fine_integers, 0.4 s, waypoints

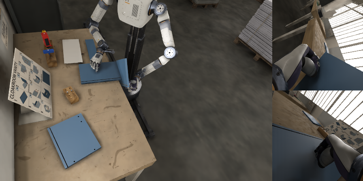R 545 -55 875, 39 8 -92, 90 16 40, 0, tips 21 44 80, 17 49 125, 6 44 75, -10 41 66, -23 39 60. L 570 245 883, 81 -55 19, -59 -75 30, 0, tips 21 -44 80, 17 -50 125, 6 -44 75, -10 -40 66, -22 -39 60. Base. Camera 1385 538 1888, -63 -16 -76, -43 89 16
54474,-5521,87539,18274,21823,4685,0,2127,4382,8032,1699,4899,12477,600,4388,7458,-977,4063,6617,-2267,3885,5965,57043,24529,88339,16358,-2395,18091,0,2101,-4408,8020,1690,-4962,12496,590,-4358,7455,-999,-3999,6605,-2186,-3853,5953,0,0,0

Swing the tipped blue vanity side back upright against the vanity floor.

54634,-5913,85407,18431,21926,4231,0,2203,4454,8070,1499,5799,12677,590,4325,7465,-978,4014,6676,-2262,3888,5958,56986,24097,89184,16230,-2717,18228,0,2098,-4410,8002,1694,-4566,12297,551,-4301,7453,-999,-4000,6594,-2177,-3855,5945,-8,-12,0
